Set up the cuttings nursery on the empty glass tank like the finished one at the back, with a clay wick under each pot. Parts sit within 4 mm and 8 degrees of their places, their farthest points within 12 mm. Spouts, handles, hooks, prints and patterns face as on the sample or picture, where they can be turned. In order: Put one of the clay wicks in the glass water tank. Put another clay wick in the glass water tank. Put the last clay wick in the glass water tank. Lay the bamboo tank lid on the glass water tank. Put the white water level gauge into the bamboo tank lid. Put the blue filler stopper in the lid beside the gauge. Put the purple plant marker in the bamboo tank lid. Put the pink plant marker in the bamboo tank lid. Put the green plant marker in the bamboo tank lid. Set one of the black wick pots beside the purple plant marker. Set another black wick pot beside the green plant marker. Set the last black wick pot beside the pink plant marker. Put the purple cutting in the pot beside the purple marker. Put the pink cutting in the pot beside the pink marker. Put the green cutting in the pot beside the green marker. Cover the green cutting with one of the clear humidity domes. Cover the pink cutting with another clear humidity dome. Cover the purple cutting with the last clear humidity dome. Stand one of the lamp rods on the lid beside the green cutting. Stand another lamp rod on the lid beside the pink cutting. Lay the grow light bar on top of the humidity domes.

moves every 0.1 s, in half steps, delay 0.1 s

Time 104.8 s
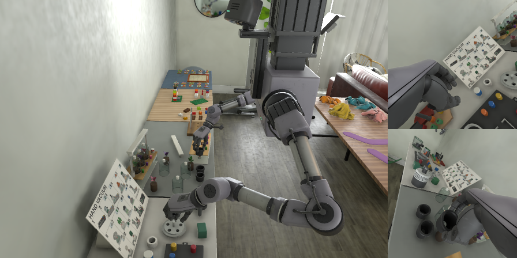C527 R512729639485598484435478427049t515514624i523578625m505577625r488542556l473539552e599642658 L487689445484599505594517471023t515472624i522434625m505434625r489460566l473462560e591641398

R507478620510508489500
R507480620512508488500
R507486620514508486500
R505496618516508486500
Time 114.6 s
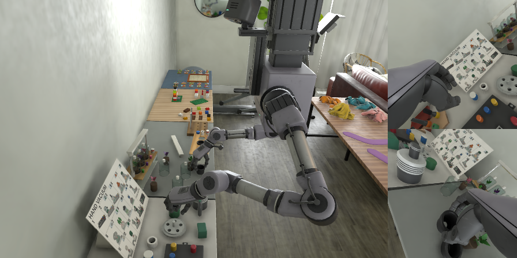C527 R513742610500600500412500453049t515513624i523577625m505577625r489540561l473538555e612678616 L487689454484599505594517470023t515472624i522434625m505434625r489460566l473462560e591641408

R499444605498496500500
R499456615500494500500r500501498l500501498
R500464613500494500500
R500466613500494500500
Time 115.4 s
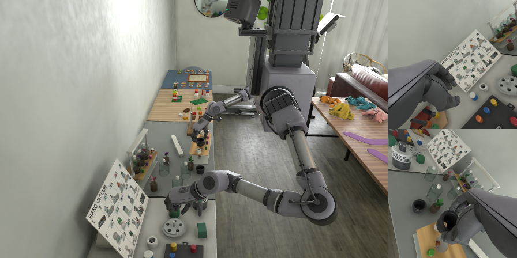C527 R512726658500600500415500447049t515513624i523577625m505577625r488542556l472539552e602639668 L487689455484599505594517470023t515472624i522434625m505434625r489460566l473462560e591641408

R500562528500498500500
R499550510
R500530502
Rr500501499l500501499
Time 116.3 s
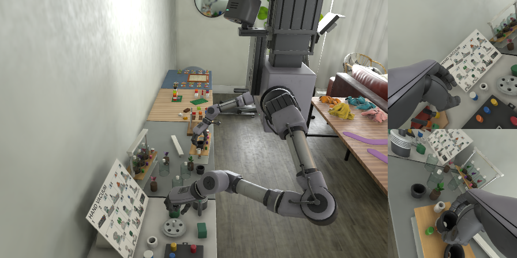C527 R513739663500600500416500446049t515513624i523577625m505577625r488543556l472540551e600651661 L487689455484599505594517470023t515472624i522434625m505434625r489460566l473462560e591641408

R501516496502500502500t500510499i500495499m500496499
R501522496t500509499
R500526500t500508500i500496500
R500528502t501508500m500496499r500500501
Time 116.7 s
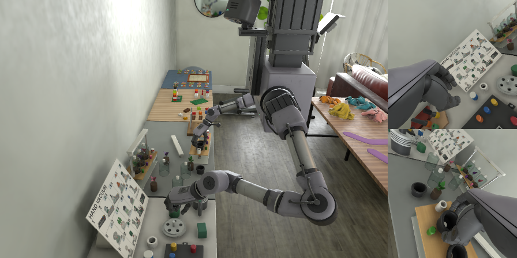C527 R513743663499600501416499446050t515513624i523578625m505577625r488543556l472540551e600655658 L487689455484599505594517470023t515472624i522434625m505434625r489460566l473462560e591641408

R500528500t501508500l500500501
R498516500r500499502l500499501
Rt501507499m500497499
Ri500497500m500497500l500499501
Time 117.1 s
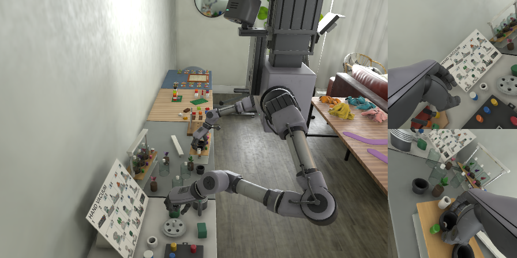C527 R513747663499600501416500446050t515512625i523578625m505577625r488542557l472540552e598658655 L487689455484599505594517470023t515472624i522434625m505434625r489460566l473462560e591641408

Rr500500501
Rt500505500m500498500
Rt500502500i500499500m500499500
Rt500499500i500500499m500500499r500500499l500500499
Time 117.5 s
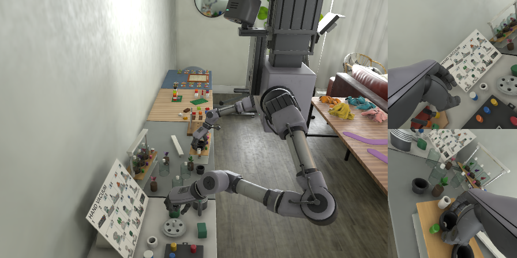C527 R513747663499600501416499446051t515512624i523578626m505577626r488542558l472539552e598658655 L487689455484599505594517470023t515472624i522434625m505434625r489460566l473462560e591641408

Ri500501500m500501500
Rt500499500i500501500
Ri500501500m500502500
Rt500498500i500503500m500503500
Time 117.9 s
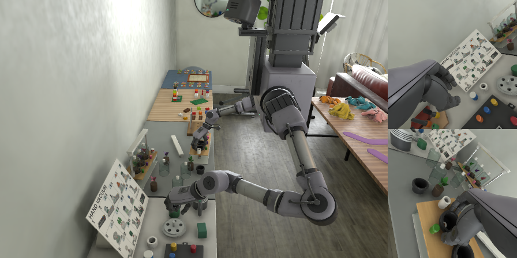C527 R513747663499600501416500446053t515510624i523579625m505579626r488542557l472539551e598658655 L487689455484599505594517470023t515472624i522434625m505434625r489460566l473462560e591641408

hold
R500498500i500503500m500503500r500499502l500500502
R500482500t500497500i500504500m500505500r500499505l500499505
R500462498500496500500t500499500m500504500r500499505
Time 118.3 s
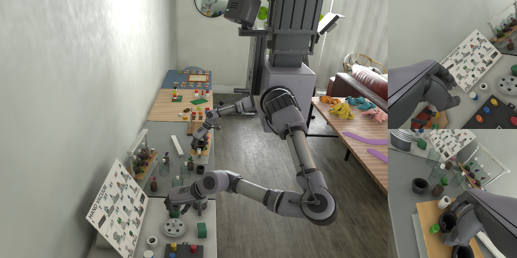C527 R512746663499600501416500446058t515509624i524582625m505582625r488541558l473539552e599657656 L487689455484599505594517470023t515472624i522434625m505434625r489460566l473462560e591641408

R502438486500484500500r500499505l500499505
R500428470500470500500r500499504
R501448450500454500500l500500503
R502480434498442498500r500500502
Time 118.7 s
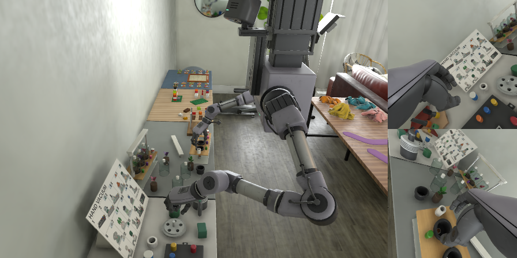C527 R513733659499600502426500433062t515508624i524585625m505585625r489540565l473538558e600647664 L487689455484599505594517470023t515472624i522434625m505434625r489460566l473462560e591641408

R501504427498436498500l500500501
R500514429498434500500
R502516432498434498500
R501518427498434498500
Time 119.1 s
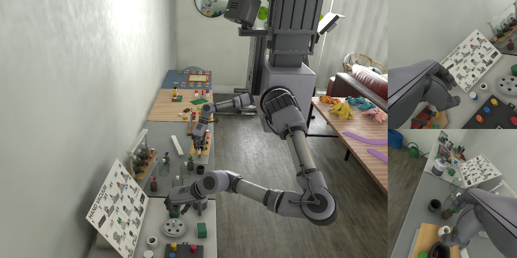C527 R513734643499600500465500406062t515508624i524585625m505585625r489540566l473538560e593661653 L487689455484599505594517470023t515472624i522434625m505434625r489460566l473462560e591641408

R500520429500436498500
R500526431500434498500
R501546439500442498500
R499560451500456498500
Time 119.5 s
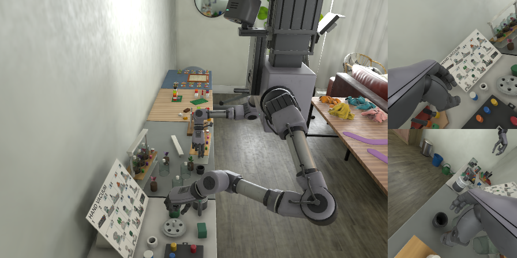C527 R513741627499600500517500402062t515508624i524585625m505585625r489540566l473538560e582675635 L487689455484599505594517470023t515472624i522434625m505434625r489460566l473462560e591641408

R501560468500474498500
R500548486500488500500
R500526498
R500510500
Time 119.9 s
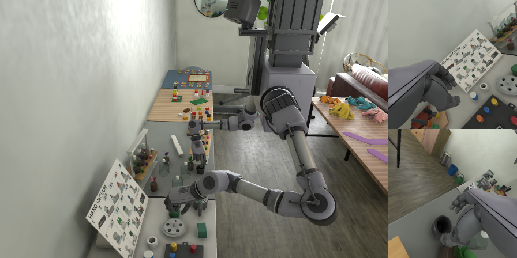C527 R513751623500600499530500405062t515508624i524585625m505585625r489540566l473538560e576679625 L487689455484599505594517470023t515472624i522434625m505434625r489460566l473462560e591641408

hold
hold
hold
R500514500
R498528500
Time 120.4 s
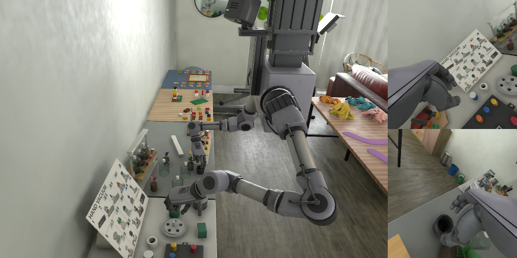C527 R513751623500600500530500404062t515508624i524585625m505585625r489540566l473538560e575679624 L487689455484599505594517470023t515472624i522434625m505434625r489460566l473462560e591641408

R498534500
R500534500t500502500i500498500m500498500
R500522500t500506500i500495500m500495500
R500510500502500500500m500495500
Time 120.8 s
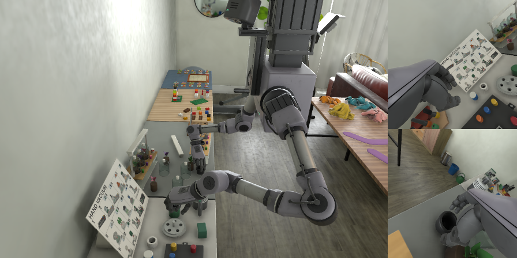C527 R513759623500600499530499404058t515510624i524583625m505583625r489540566l473538560e572680622 L487689455484599505594517470023t515472624i522434625m505434625r489460566l473462560e591641408

Rt500505500i500495500m500495500
Rt500504500i500495500m500495500
Rt500499500i500495500m500495500
Rt501504500i500499500m500499500
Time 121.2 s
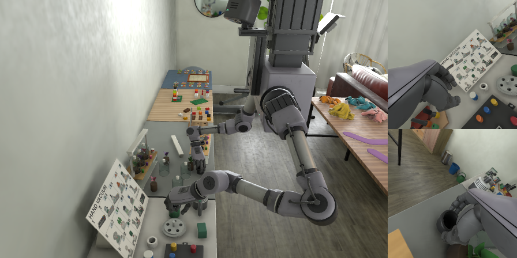C527 R513759623500600500530500404051t515512624i523578626m505578626r489540566l473538560e572680622 L487689455484599505594517470023t515472624i522434625m505434625r489460566l473462560e591641408

R500498500t501510499i500498500m500498499r500500498l500500498
R500494500t501516498i500497499m500496498r500500497
R500480500i500495499l500500497
R500460500i499492499m500492499r500500497
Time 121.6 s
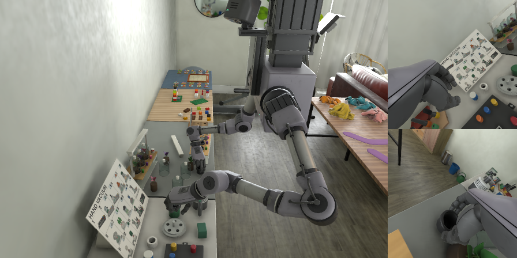C527 R513758623500600500530500404049t515515624i523579625m505579625r489540564l473538558e573680622 L487689455484599505594517470023t515472624i522434625m505434625r489460566l473462560e591641408

R500430502m500492499r500500497l500500498
R499404506498502500500l500500498
R500396526494510499500r500500497l500500498
R503402549488522498500
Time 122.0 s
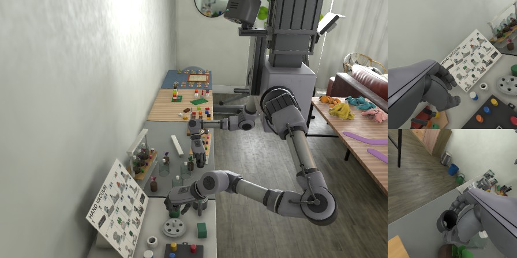C527 R513739625499600499527499404049t515515624i523578625m505578625r489540560l473538555e580676633 L487689454484599505594517470023t515472624i522434625m505434625r489460566l473462560e591641408

R506426580480536499500r500501497l500501498
R507456602474548500500
R507478618474556500500
R504490624478558499500r500501499l500501498
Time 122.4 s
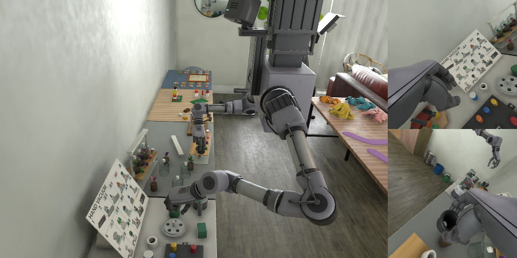C527 R515728645497599483494483402049t515515624i523578625m505578625r488541557l473539553e587657658 L487689455484599506594517470023t515472624i522434625m505434625r489460566l473462560e591641408

R504496624486558498500
R506498624494560497500
R509498621503558494500r500501499l500501499
R507498616510558489500
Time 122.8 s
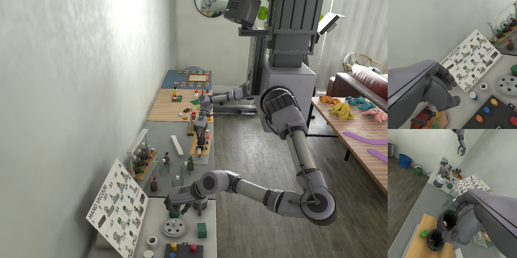C527 R516727671492598480453479414049t515515624i523578625m505578625r488542556l472540551e588645667 L487689455484599505594517470023t515472624i522434625m505434625r489460566l473462560e591641408

R503498616518558487500
R504504610522554485500
R503526591518544487500
R501548573516536490500
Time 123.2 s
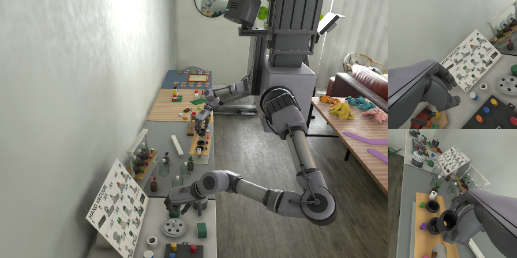C527 R517727693496600494424493435049t515515624i523578625m505578625r488543556l472540551e587640670 L487689455484599505594517470023t515472624i522434625m505434625r489460566l473462560e591641408

R500556538511522494500
R500548516
R498530502
R498512498
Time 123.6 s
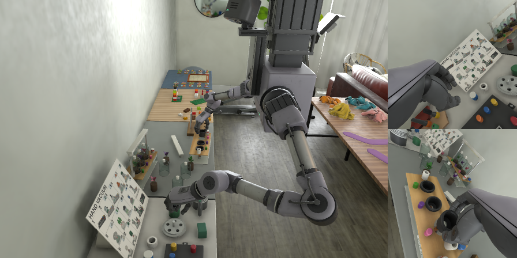C527 R517738701500600500416499446049t515515624i523578625m505578625r488543556l472540551e581648665 L487689455484599505594517470023t515472624i522434625m505434625r489460566l473462560e591641408

hold
hold
hold
R502508500502500500500t500511499i500494500m500494499
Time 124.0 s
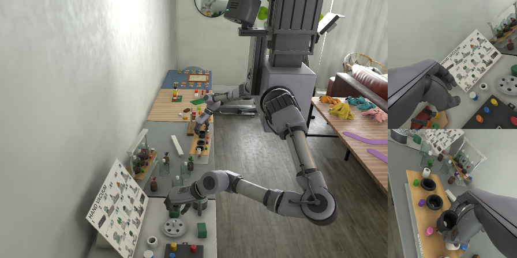C527 R517738700500600500416500445049t515515624i523578625m505578625r488543556l472540551e581648665 L487689455484599505594517470023t515472624i522434625m505434625r489460566l473462560e591641408

R504516501504502503500t500510500i500495500m500495499
R502524498t500509500
R502528500t501508499i500496499m500496499
R500532502r500500501l500500501
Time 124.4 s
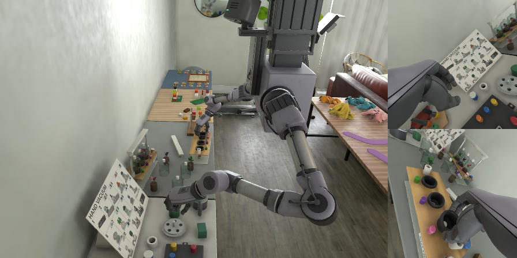C527 R518743700499600502416500446049t514514625i523579626m505579625r488543556l472540551e579651663 L487689455484599505594517470023t515472624i522434625m505434625r489460566l473462560e591641408

R500528500t501507499l500499501
R500518500i500496500
R502506500m500496499r500499501l500499501
Rt500506500i500497500
